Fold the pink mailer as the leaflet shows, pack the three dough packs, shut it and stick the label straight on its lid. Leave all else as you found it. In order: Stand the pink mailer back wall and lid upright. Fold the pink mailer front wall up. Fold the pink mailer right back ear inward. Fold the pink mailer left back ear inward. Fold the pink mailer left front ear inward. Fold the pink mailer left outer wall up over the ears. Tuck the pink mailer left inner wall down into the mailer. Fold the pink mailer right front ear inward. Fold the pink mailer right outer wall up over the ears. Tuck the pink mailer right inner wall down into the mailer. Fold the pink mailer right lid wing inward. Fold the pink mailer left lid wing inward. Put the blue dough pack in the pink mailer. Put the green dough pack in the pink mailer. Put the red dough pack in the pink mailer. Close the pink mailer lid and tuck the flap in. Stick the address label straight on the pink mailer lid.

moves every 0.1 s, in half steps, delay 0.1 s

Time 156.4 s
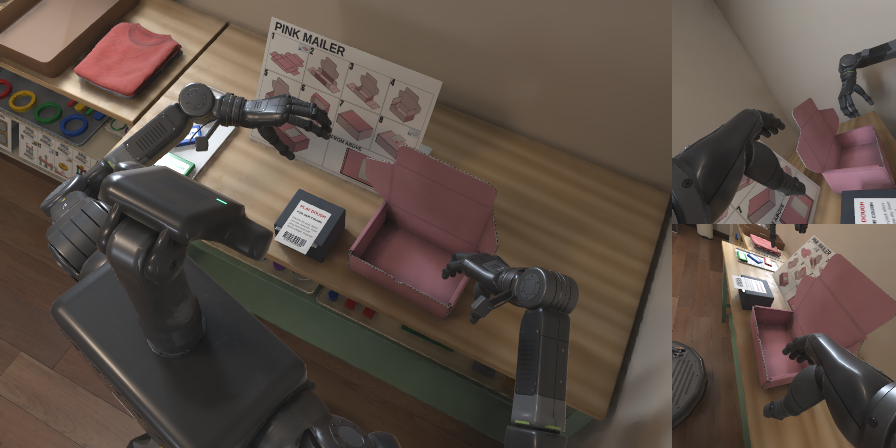C558 R561760374481598496461496592083t515498624i521596626m504596625r488597622l472597606e568732281 L487735444571568484431573504090t515506625i521401626m504401626r488400621l472402606e380740408

R498498502502498498500 L506496498
R486502523505488490500 L534496501500502500500
R472508546509476483500 L568496505500504500500
R466512558512470479500 L588496509500504500500
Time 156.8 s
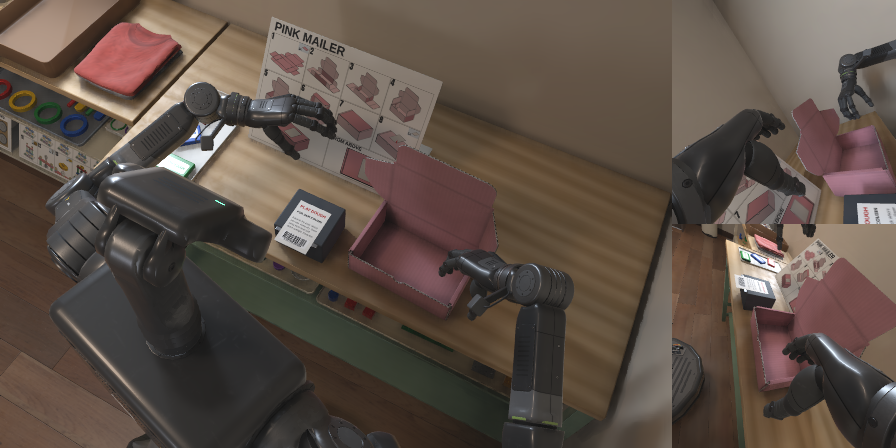C558 R559760377486599498456496590083t515498624i521596626m504596625r488597622l472597606e567733283 L491734444571568483431573505090t515506625i521401626m504401626r488400621l472402606e382741409

R465512560514470479500 L592494509500504500500
R466510558514470479500 L588492507500504500500
R464510557516470479500 L582492504
R464510557516470479500 L552494500502502500500
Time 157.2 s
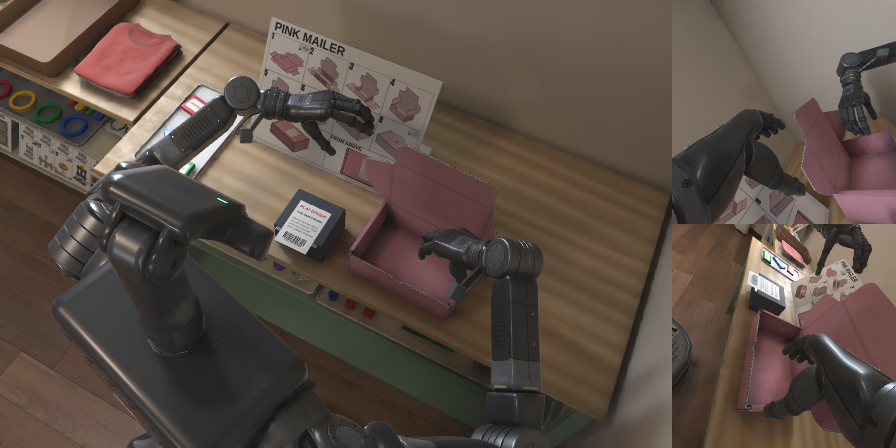C558 R553763390500600505437496577083t515498624i521596626m504596625r488597622l472597606e565734294 L510734446570568480431572507090t515506625i521401626m504401626r488400621l472402606e399741416

R466514554514472479500
R479536539509482487500
R495560520
R506578506 L500498498
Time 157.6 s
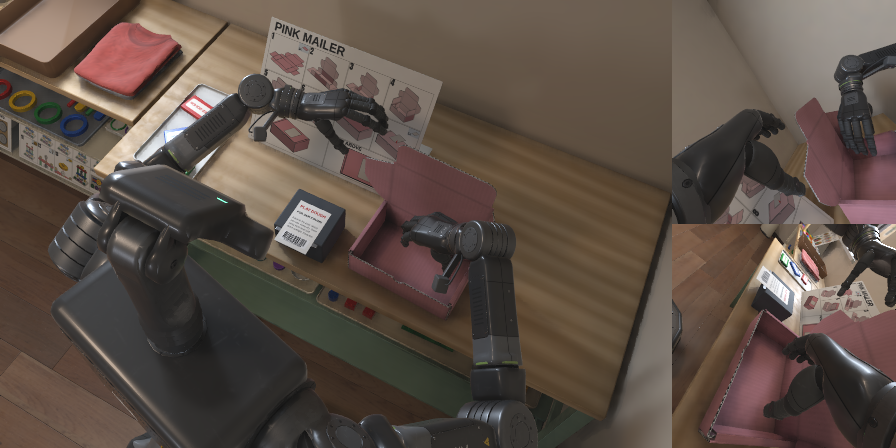C558 R548769400510599513425499566083t515498624i521596626m504596625r488597622l472597606e562735304 L514733446570569480431572508090t515506625i521401626m504401626r488400621l472402606e405741418

R506576504
R506578504
R504574506
R504556504500500498500
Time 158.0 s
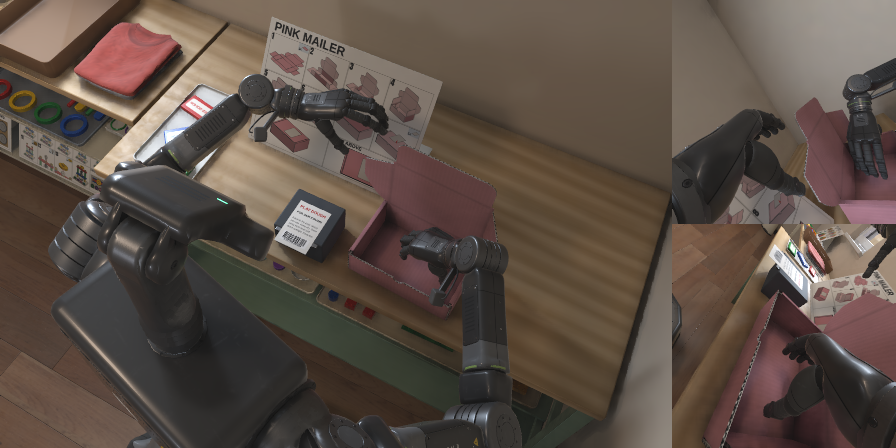C558 R549786401510599514425498566083t515498624i521596626m504596625r488597622l472597606e557740305 L515733446570569481431572508090t515506625i521401626m504401626r488400621l472402606e405741418

R502536502
R502524500
R502524498
R502524496
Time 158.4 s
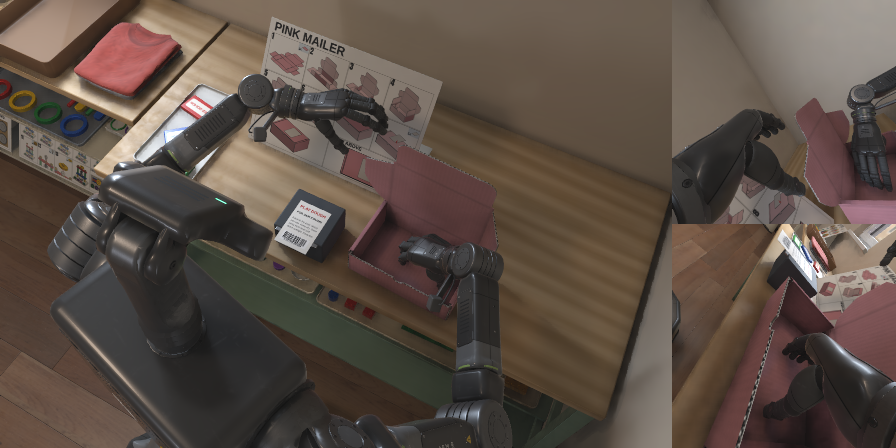C558 R549792402510598514425498566084t515496624i521596626m504596625r488597622l472597606e555742306 L514733446570568481432572508090t515506625i521401626m504401626r488400621l472402606e405741418

Rt500502500
hold
hold
Rt501503500i500501499
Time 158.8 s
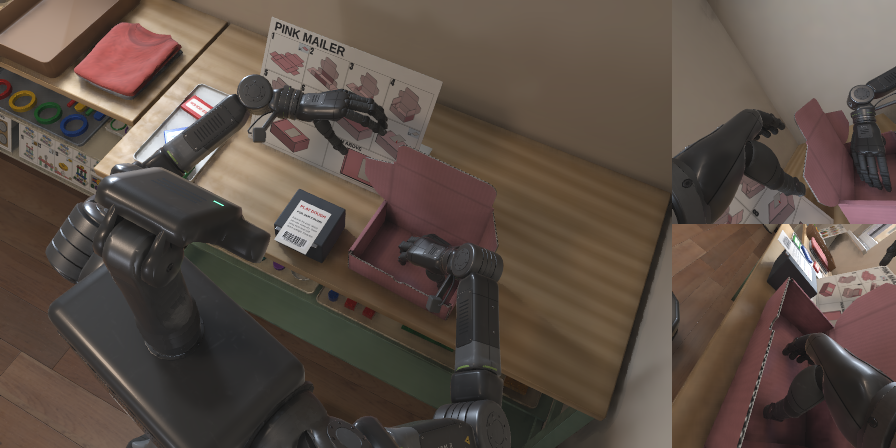C558 R549792402510598515425498566085t515496624i521595626m504596625r488597622l472597606e555742306 L514733446570568481432572508090t515506625i521401626m504401626r488400621l472402606e405741418

Rt501504501
L504500504
hold
Rt501505501
Ri500501501
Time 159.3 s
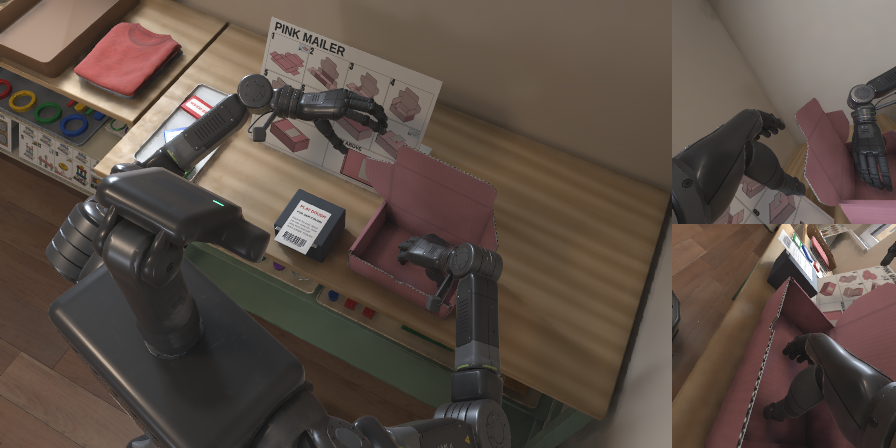C558 R549792403511598514425499566085t515496624i521596625m504596625r488597622l472597606e555742306 L514733446570568481432573508090t515506625i521401626m504401626r488400621l472402606e405741418

hold
Rt501506501 L508502499
L525504488500506500500
L546504475498514500500
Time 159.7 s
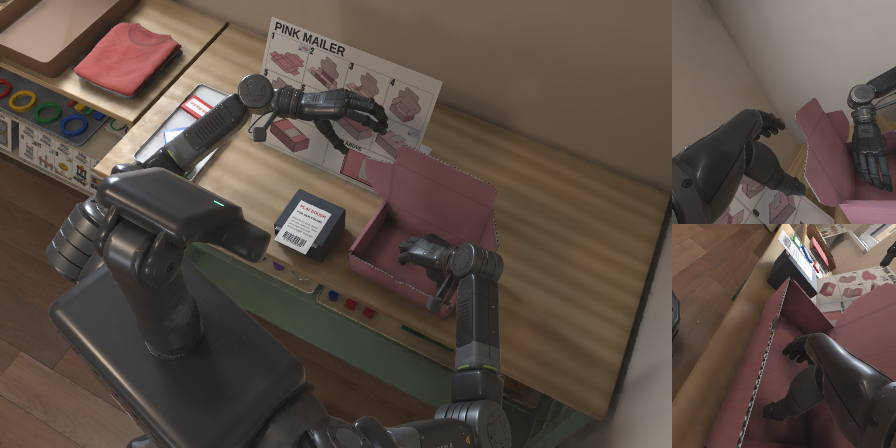C558 R549792402511598514425498566084t515496624i521596626m504596625r488597622l472597606e555742306 L515733446570568481432573508090t515506625i521401626m504401626r488400621l472402606e406741418

Rt501506501 L559504468500516500500
L561506466500516500500
L561506466500518500500
Rt501506501 L561506466500518500500
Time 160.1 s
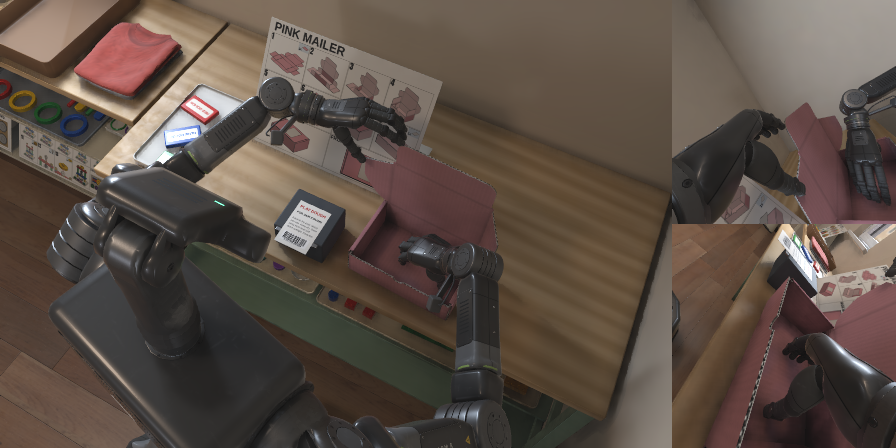C558 R549792402511598514425498566084t515497624i521596626m504596625r488597622l472597606e555742306 L525734440568568473433573514090t515506625i521401626m504401626r488400621l472402606e416742418

R502524498t501507501 L559506468500516500500e558488504
L555506468502516500500
L532504472514516495500
L510504479529516492500
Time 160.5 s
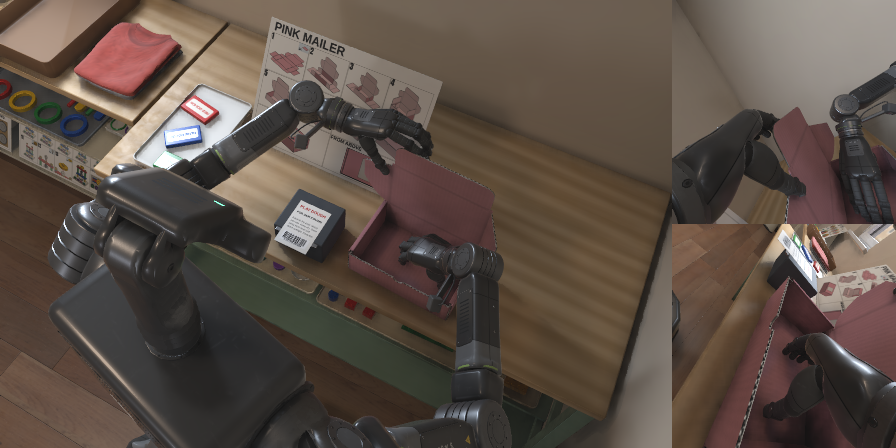C558 R549792402511598514425498566084t515497624i521596626m504596625r488597622l472597606e555742306 L536736432564568465435573523090t515506625i521401625m504401626r488400621l472402606e428740419

Ri500500499 L495504484535516489500
L495508484537516489500t497498500
Rt501508501 L495512486537516489500t495498500i502501500
L495518486539516489500t493498499
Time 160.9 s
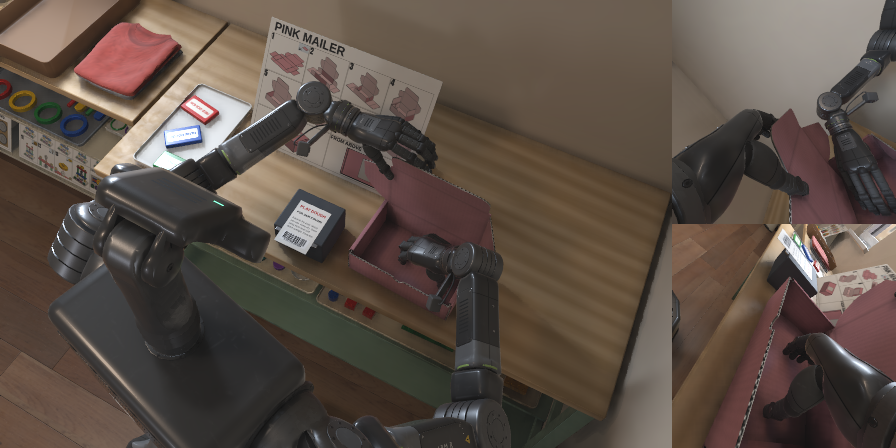C558 R549792403511598514425499566084t515496624i521596625m504596625r488597622l472597606e555742307 L536736429566570473444570544091t520506625i519400625m504401626r488400621l472402606e430740419

L495524486539514487500t491499499
Rt500509502i502500501 L497532486539510485500t489500499i504503501
Ri502499501 L501540488541504489500t488502499i504504501
Ri502499501 L505546490541498493500t488503499i504505502
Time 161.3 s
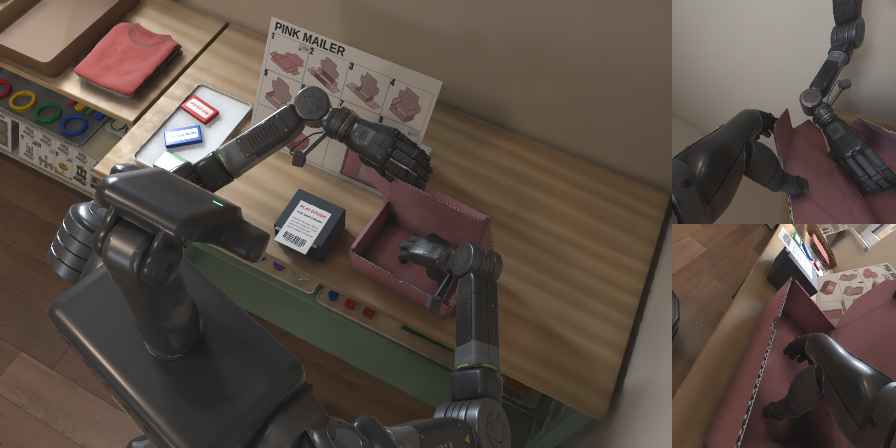C558 R549792403512598514425499566084t515497624i520597625m504596625r488597622l472597606e555742307 L535739426571569485454561565088t520502625i519398624m504401626r488400621l472402606e428742417

L509548493540490499500t489504499i504505502
Rt500504501i502499501 L508540495534484501500t491505498
Rt500505501i501496501m500498500 L494492494522488502500t493506498
Rt500509501i501494501m500497500 L474448496510496501500i502504501
